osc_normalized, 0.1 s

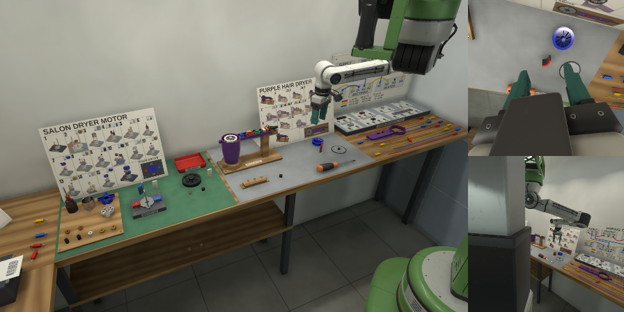R 647 -209 158, 0 1 -100, -22 -98 -1, 56. Base. Camera 290 1051 793, 46 -70 -55, -85 -53 -3

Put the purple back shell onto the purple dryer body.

[-0.105, -0.121, -0.026, -0.002, -0.004, -0.181, -0.19, 0.000, 0.000, 0.000]
